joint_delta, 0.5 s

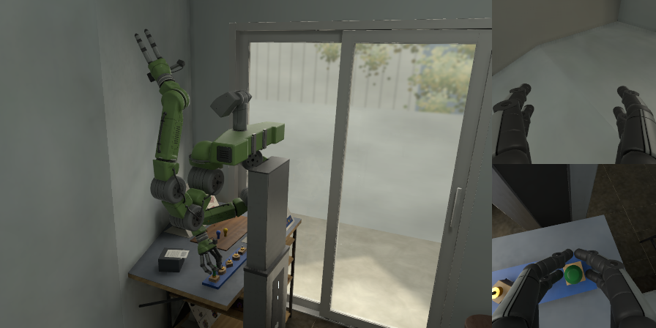R joints -46 -56 89 47 70 -121 9, 136 33 85, -54 12 -83, 21 98 1, 0, tips 18 -8 147, 18 8 147, -18 26 146, -18 -26 147. L joints 85 48 86 62 -99 51 -135, 262 287 1101, 66 -31 68, 26 -76 -60, 126, tips 18 74 147, 18 -74 147, -18 -74 147, -18 74 147. Torso joints 812. Base. Camera -709 1454 1099, 42 -86 -28, -90 -44 2

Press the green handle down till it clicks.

R545521530467523437509501t500500501i500501500m500500500r500501500 Li500500500m500500500r500500500 B500500500
